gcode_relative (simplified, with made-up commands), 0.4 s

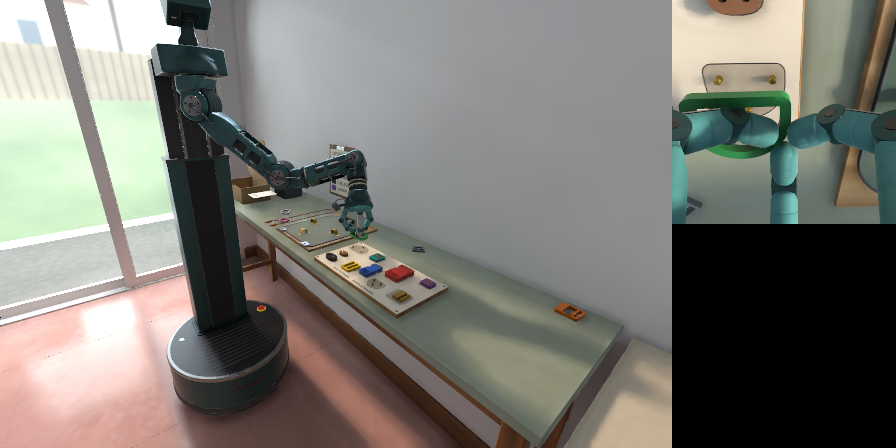R 493 342 55, -4 2 -100, -86 51 4, 8, tips 0 -13 136, 10 6 135, -10 6 135. Base. Camera 1218 -286 463, -75 56 -36, 59 80 0

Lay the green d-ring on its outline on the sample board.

G91 G1 X1.0 Y0.0 Z-17.0 A0.9 B0.8 C-0.1 S0.0
